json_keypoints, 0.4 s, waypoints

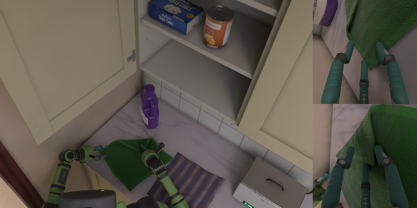R 494 -352 29, 82 3 -57, -25 -88 -41, 45. L 573 -148 28, 16 -82 -54, -90 10 -42, 48. Camera -307 -61 1534, 56 -25 -79, -39 -92 2
{"right": {"points": [395.6, -355.1, 97.2, 502.2, -323.1, 41.8, 485.7, -380.0, 15.2]}, "left": {"points": [553.9, -49.5, 93.1, 542.1, -144.7, 13.3, 603.7, -151.9, 42.0]}}

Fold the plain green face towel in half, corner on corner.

{"right": {"points": [395.2, -356.6, 94.7, 501.3, -324.5, 39.3, 486.3, -379.0, 13.7]}, "left": {"points": [552.9, -49.5, 92.5, 542.4, -145.3, 13.4, 603.3, -151.7, 42.0]}}
